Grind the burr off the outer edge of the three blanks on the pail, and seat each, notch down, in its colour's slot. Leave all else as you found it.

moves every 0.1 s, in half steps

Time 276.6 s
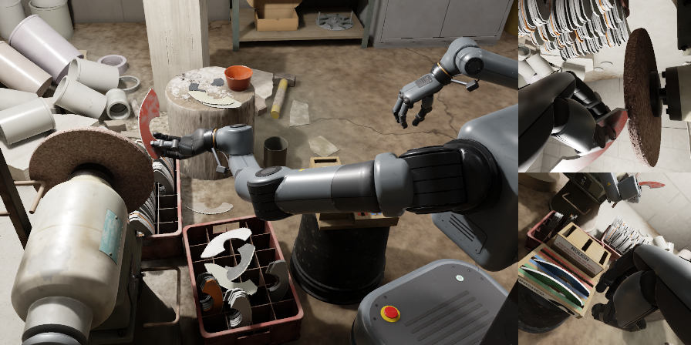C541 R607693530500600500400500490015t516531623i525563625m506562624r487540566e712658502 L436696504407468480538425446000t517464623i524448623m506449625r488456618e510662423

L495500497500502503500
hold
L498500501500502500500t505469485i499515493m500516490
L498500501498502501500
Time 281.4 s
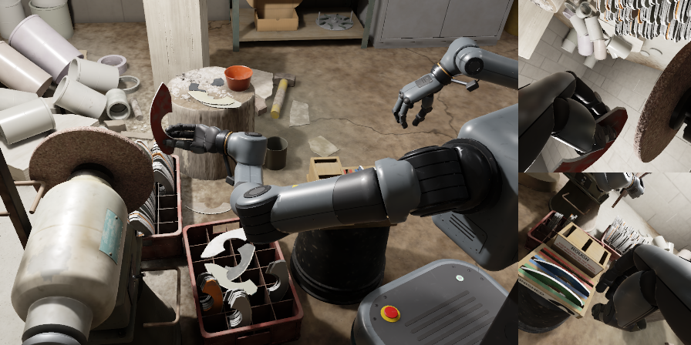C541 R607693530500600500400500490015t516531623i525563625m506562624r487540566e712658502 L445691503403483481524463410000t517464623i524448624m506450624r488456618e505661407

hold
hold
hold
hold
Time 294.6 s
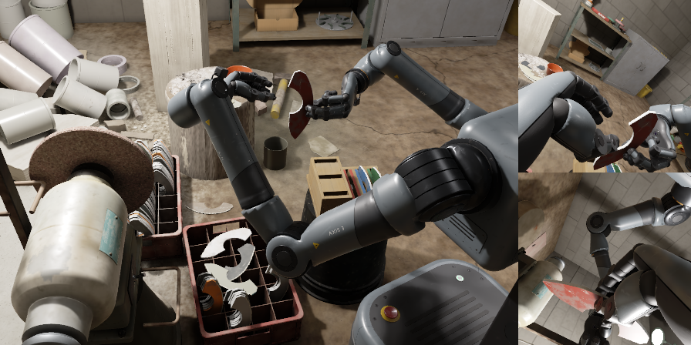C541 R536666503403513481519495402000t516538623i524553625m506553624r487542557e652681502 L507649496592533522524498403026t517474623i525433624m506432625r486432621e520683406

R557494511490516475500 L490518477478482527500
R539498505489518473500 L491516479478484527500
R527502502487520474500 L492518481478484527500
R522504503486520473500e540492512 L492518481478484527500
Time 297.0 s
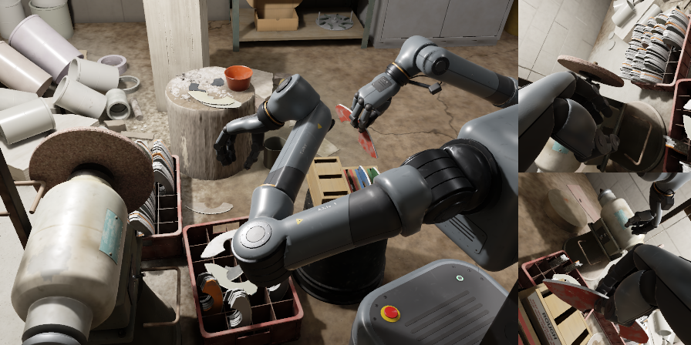C541 R570682509479598507417486446000t516538623i524553625m506553624r487542557e681667513 L492680470485597479588504453026t517474623i525433624m506432625r486432621e504657382

R515590503490530485500 L478550466480512529500
R514596502490532485500 L477552465480516526500
R513598500490530487500 L477554465480520526500
R510596500493524491500 L476554463481522525500
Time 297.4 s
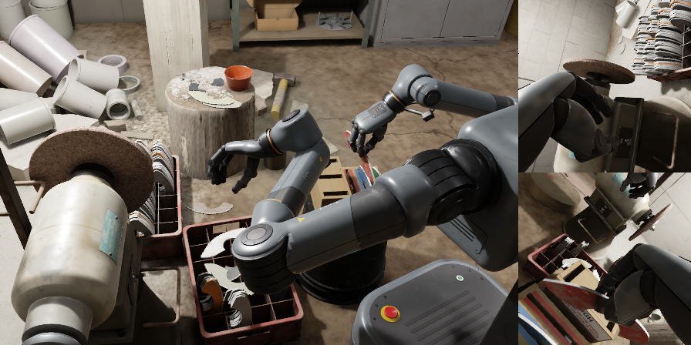C541 R573705509492600502405493470000t516538623i524553625m506553624r487542557e685674508 L485692462459585467579515441026t517474623i525433624m506432625r486432621e505652375

R508590501495516494500 L476554463481522525500
R503582500498508497500 L476556463481520525500
R501574502 L476556463481520525500
R500564500 L475556461481522525500
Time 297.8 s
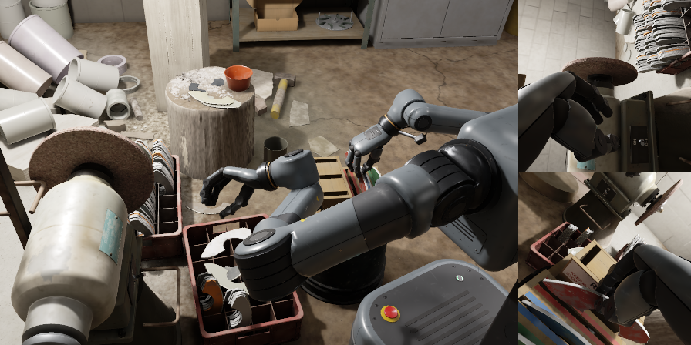C541 R574722509495600500403495475000t516538623i524553625m506553624r487542557e686679503 L479703454439571464566520427026t517474623i525433624m506432625r486432621e506648368

R502544499 L475556461481522525500e505486483
R500518500 L472556461481522525500
L473556463483522526500
L473556460483522526500
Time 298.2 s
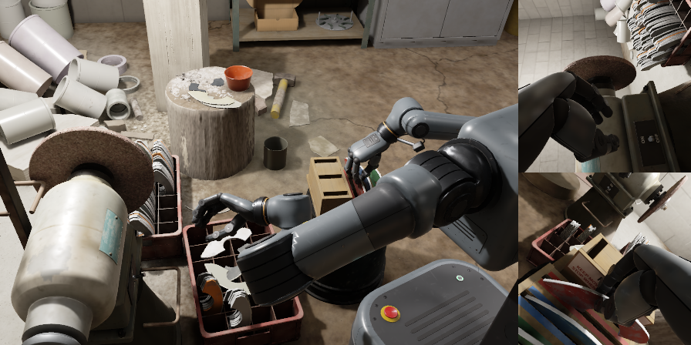C541 R574726509495600500403495475000t516538623i524553625m506553624r487542557e686681501 L472715446421552467549520415026t517474623i525433624m506432625r486432621e507646365

L473556460481520525500
R500500500 L473556460481520525500
L472556461481522525500
L469556461480522523500
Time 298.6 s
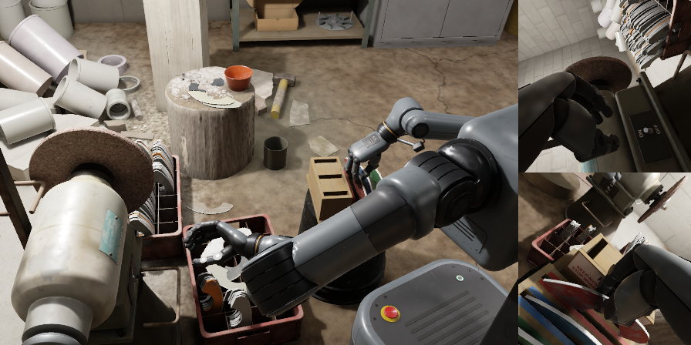C541 R574726509495600500403495475000t516538623i524553625m506553624r487542557e686681501 L467725438410534473534516407026t517474623i525433624m506432625r486432621e509650363

L458548467481522521500
L445538475481522515500
L438528483483522511500
L439520487485518507500
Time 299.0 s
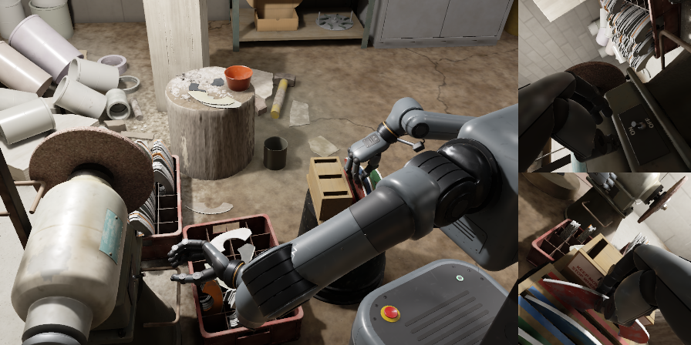C541 R574726509495600500403495475000t516538623i524553625m506553624r487542557e686681501 L454734433403518487515505401026t517474623i525433624m506432625r486432621e509652363

L457512494490512503500
L480504498
hold
hold
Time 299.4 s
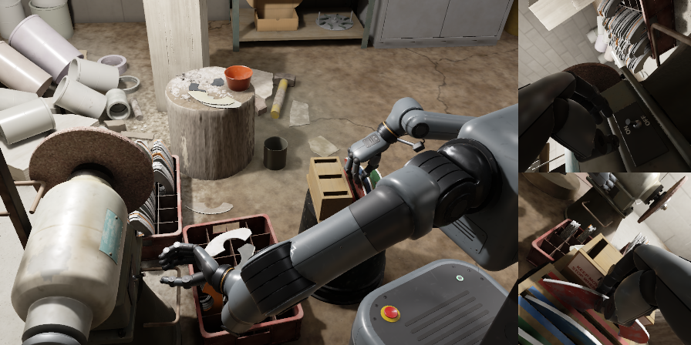C541 R574726509495600500403495475000t516538623i524553625m506553624r487542557e686681501 L450735432402517490511502401026t517474623i525433624m506432625r486432621e509651364

hold
Rt506532484i498480490m500484491r500501499
hold
hold
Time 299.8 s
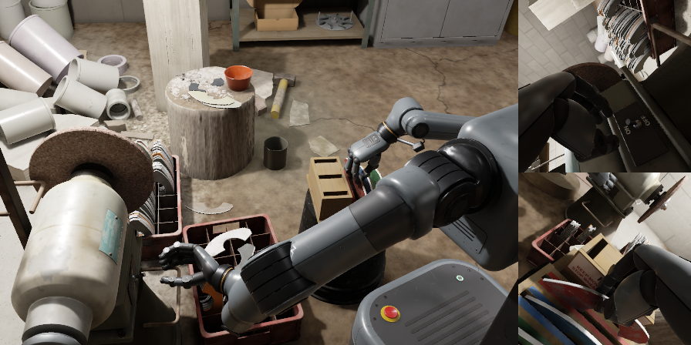C541 R574726509495600500403495475000t516538623i524553625m506553624r486543556e686681501 L450735432402518489511502401026t517474623i525433624m506432625r486432621e509651364

hold
hold
hold
hold
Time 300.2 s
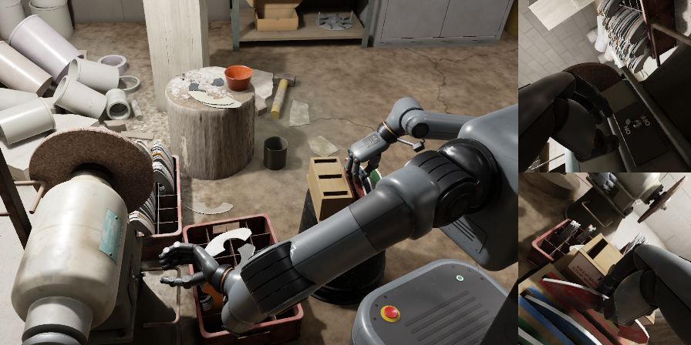C541 R574726509495600500403495475000t517538623i524553625m506553624r486543556e686681501 L450735432402518489511502401026t517474623i525433624m506432625r486432621e509651364

hold
hold
hold
R501500502494508505500 L478498497
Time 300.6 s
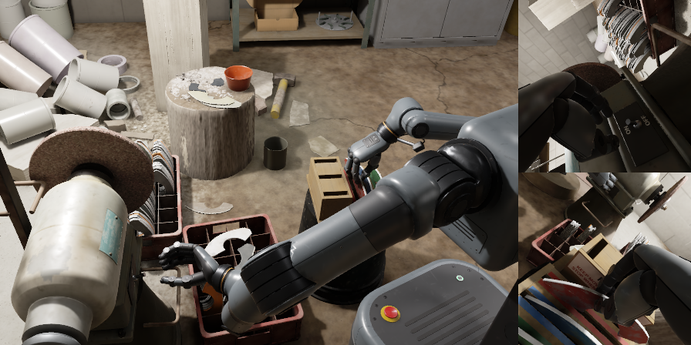C541 R574726509494600500403494475000t517538623i524553625m506553624r486543556e686681501 L450735432402518489511502401026t517474623i525433624m506432625r486432621e509651364

R502502503490516510500 L452498494e493494511
R504504502487518513500 L441498493
R502504503487516513500 L443500492
L462512494
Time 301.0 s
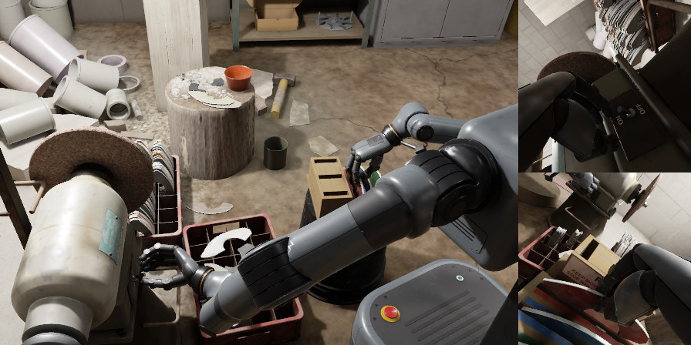C541 R574727509486599493402485487000t517538623i524553625m506553624r486543556e690683497 L439735431402517489511502401026t517474623i525433624m506432625r486432621e508651366

R500500500497504502500 L483524498
R500500500 L497534500
L503532500
L524520501i500499501
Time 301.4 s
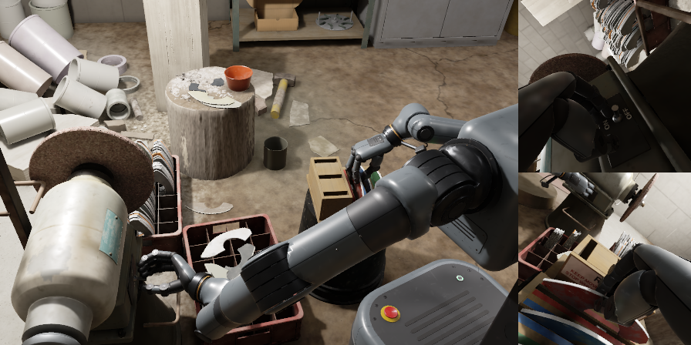C541 R574727509485599492402484489000t517538623i524553625m506553624r486543556e691684496 L437740431402517489511502401026t517474623i525433624m506432625r486432621e509656368

L547500504
L573490509
L587492510
L587496510
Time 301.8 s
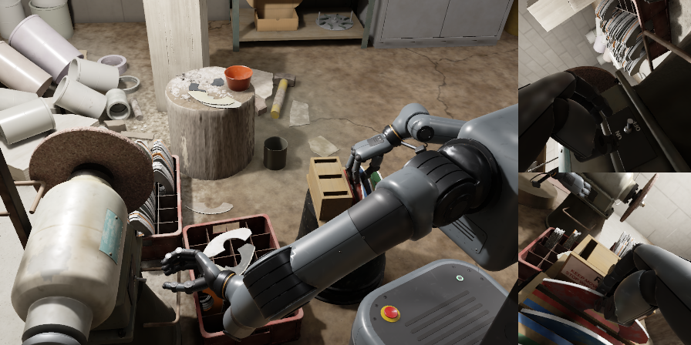C541 R574727509485599492402484489000t517538623i524553625m506553624r486543556e691684496 L453740432402518489511502401026t517474623i525431625m506432625r486432621e510656365

L576496509e503502495
L547498504
hold
hold
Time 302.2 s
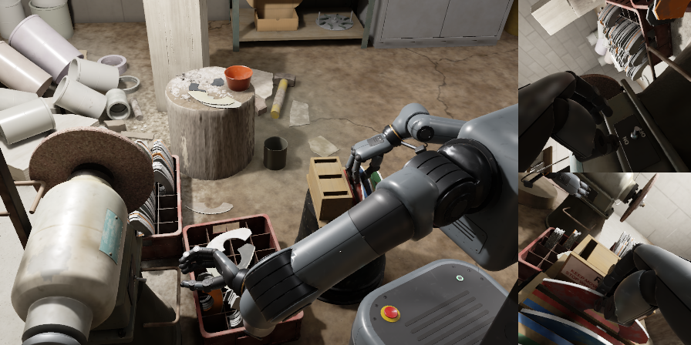C541 R574727509485599492402484489000t517538623i524553625m506553624r486543556e691684496 L461739433402517489511502401026t517474623i525431625m506432625r486432621e510656364

hold
hold
hold
hold
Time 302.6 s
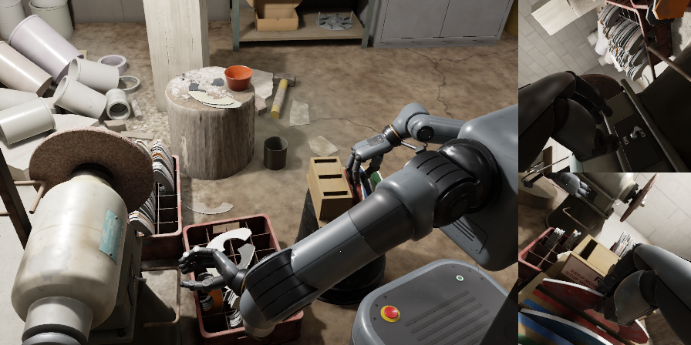C541 R574727509485599492402484489000t517538623i524553625m506553624r486543556e691684496 L461739433402517489511502401026t517474623i525431625m506432625r486432621e510656364

hold
R500506500502500503500
R500514500504500505500
R502516499501500504500
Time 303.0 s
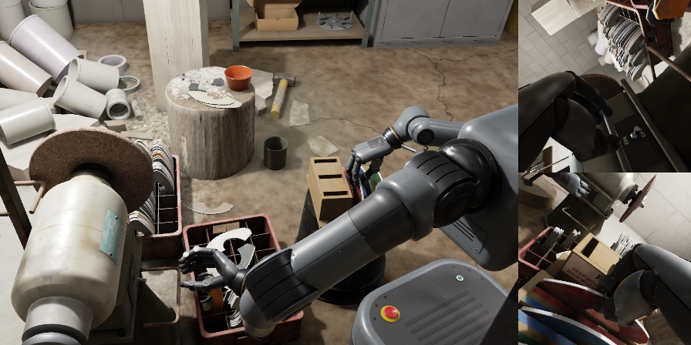C541 R574729509483598493402482489000t517538623i524553625m506553624r486543556e691684495 L461739433402517489511502401026t517474623i525431625m506432625r486432621e510656364

R503514500499500506500
R501516502499500506500
R501518502
R502516499500500503500
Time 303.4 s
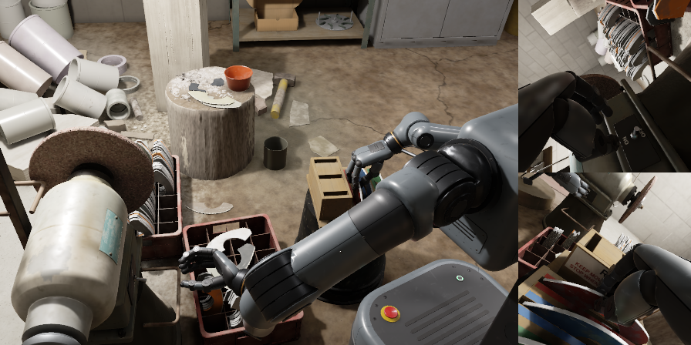C541 R575732509480598493403479489000t517538623i524553625m506553624r486543556e692685494 L461739433402518489511502401026t517474623i525431625m506432625r486432621e510656364

R503514500501500504500
R503510500
hold
R500500500
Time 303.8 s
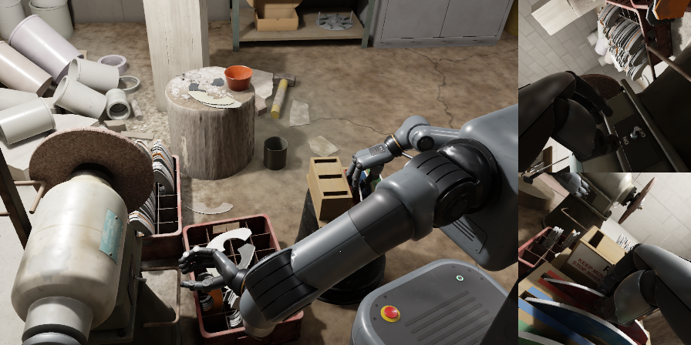C541 R575734509478597493403478489000t517538623i524553625m506553624r486543556e693686493 L461739433402517489511502401026t517474623i525431625m506432625r486432621e510656364

hold
hold
R500502500
R500506500
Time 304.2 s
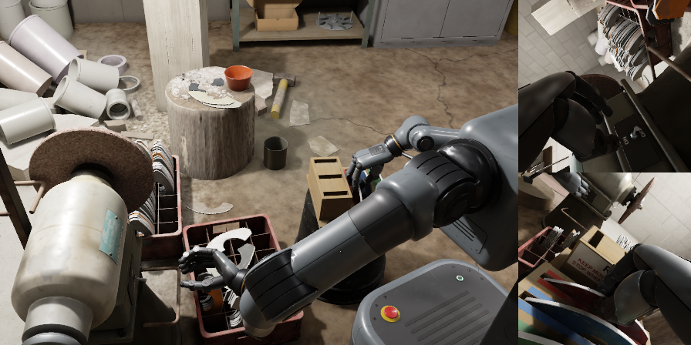C541 R575734509478597493403478489000t517538623i524553625m506553624r486543556e693686493 L461739433402517489511502401026t517474623i525431625m506432625r486432621e510656364

hold
hold
hold
hold
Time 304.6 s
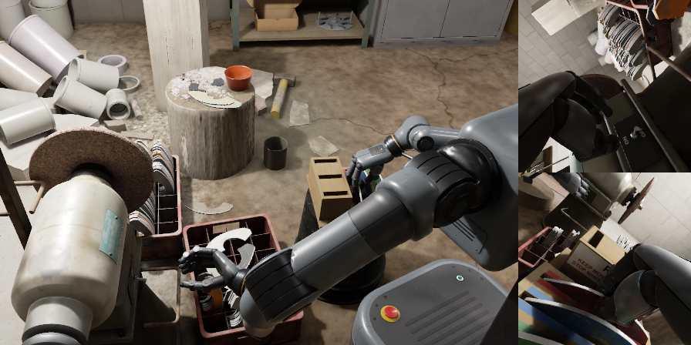C541 R575734509478597493403477489000t517538623i524553625m506553624r486543556e693686493 L461739433402517489511502401026t517474623i525431625m506432625r486432621e510656364

hold
hold
hold
Rt502513495i500499500m500499500
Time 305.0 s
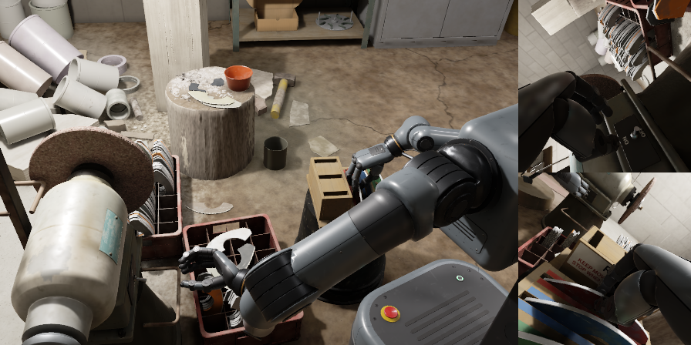C541 R575734509478597493403477489000t517538623i524553625m506553624r486543556e693686493 L461739433402517489511502401026t517474623i525431625m506432625r486432621e510656364

Rt498490500i500499500
Rt498486499i500499500m500499500
Rt498486499
Rt499494500
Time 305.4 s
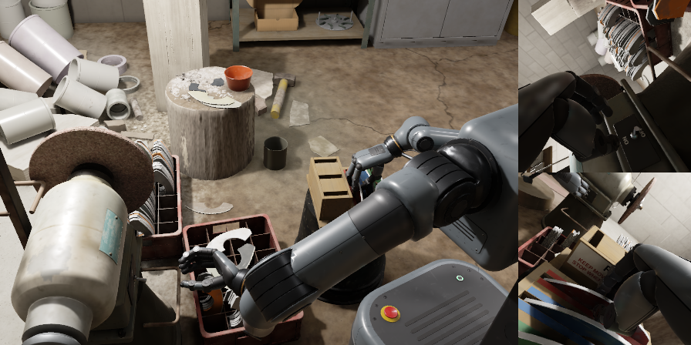C541 R575735509478597493403477489006t515529621i524553625m506552624r486543556e693686493 L461739433402517489511502401026t517474623i525431625m506432625r486432621e510656364

R500502500499500498500t499498502
Rt500502503
Rt501506503m500501500
Rt501507501
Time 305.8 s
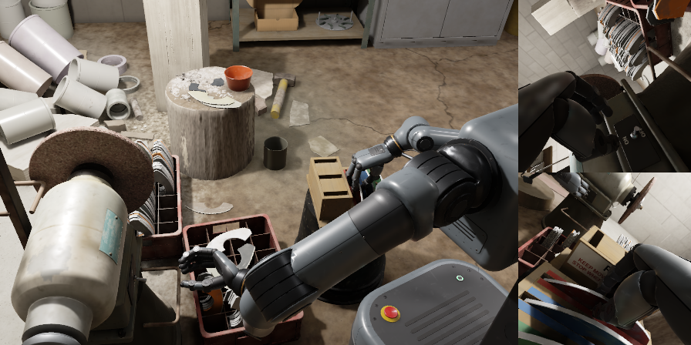C541 R575735509478597493403477489004t515532625i524553625m506552624r486543556e693686493 L461739433402517489511502401026t517474623i525431625m506432625r486432621e510656364

Rt501504499
Rt501501498
R500502500t499495498
Rt499492498
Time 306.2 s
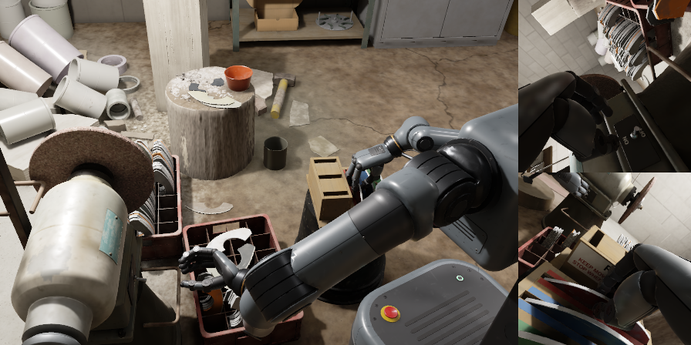C541 R575735509478597493403478489005t515531623i524554625m506553625r486543556e693686493 L461739433402517489511502401026t517474623i525431625m506432625r486432621e510656364

R500498500t499494499
R503482500t500501501
R507458499t501503502i500501500m500501500
R511434501t501502501i500502500m500502500
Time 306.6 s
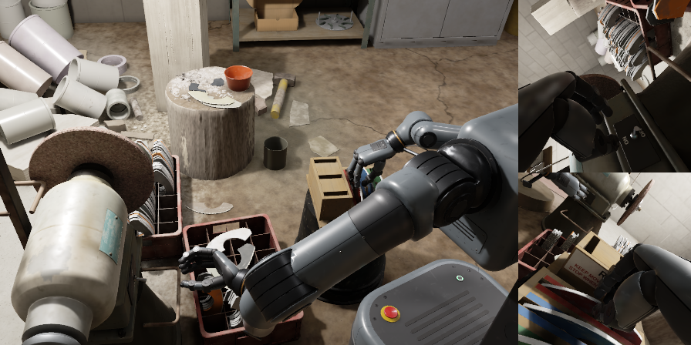C541 R576729509479597493403478489006t516531623i524554625m506553625r486543556e694685494 L461739433402517489511502401026t517474623i525431625m506432625r486432621e510656364

R518422504t501500500i500503500m500502500
R530420512500500497500t500494500i501511500m500511500r500498504
R541424523502500493500t501491500i501513500m500514500r500497506
R552434533503502490500t501494500m500511500r500498508e532460518
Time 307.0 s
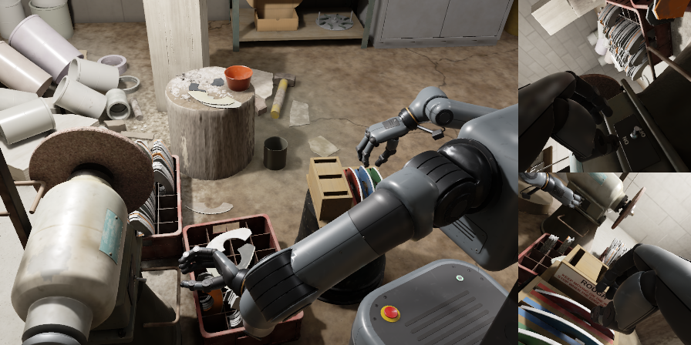C541 R583712513482598494402481489024t516525623i525565625m506565625r487540561e699678498 L461739433402517489511502401026t517474623i525431625m506432625r486432621e510656364

R559442540503502488500t501498500e532458515
R563448544503502485500t500501500r500500504
R563448547504502486500
R563450547504500486500
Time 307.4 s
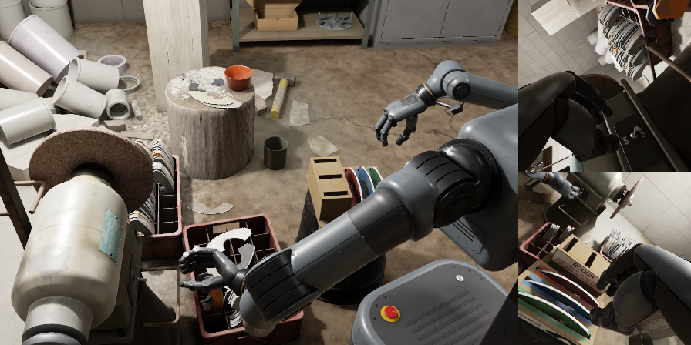C541 R597701522491600498401491490027t517525623i525568625m506568625r487540566e707668500 L461739433402517489511502401026t517474623i525431625m506432625r486432621e510656364

R560452544504500486500r500500501
R553458537503502488500
R541468529503502490500
R524482517
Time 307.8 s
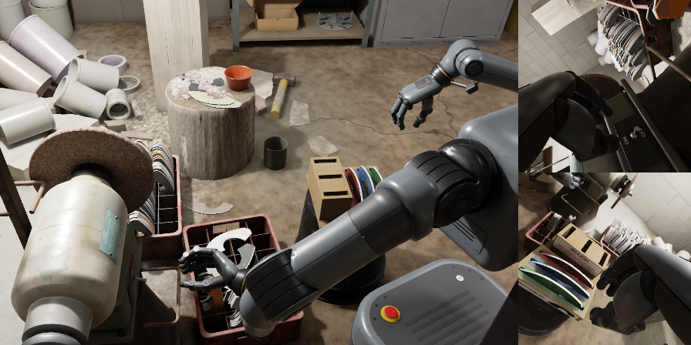C541 R607693529499600500400499491027t517525623i525568625m506568625r487540567e712659502 L461739433402517489511502401026t517474623i525431625m506432625r486432621e510656364

R508494507500500497500
hold
hold
hold
